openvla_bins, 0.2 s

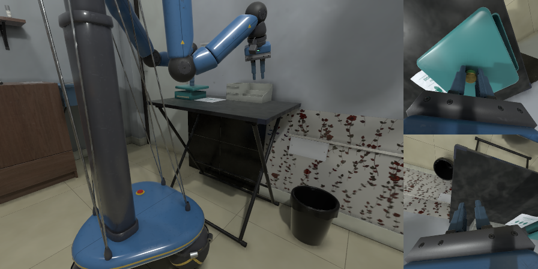R 237 -247 805, 21 78 59, -96 5 28, 22. L -68 -349 1328, -1 93 36, -12 -36 92, 25. Base. Camera 922, 0 -95 -31

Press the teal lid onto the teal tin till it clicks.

128 128 128 128 128 128 60 121 127 141 128 128 128 41 128 128 128
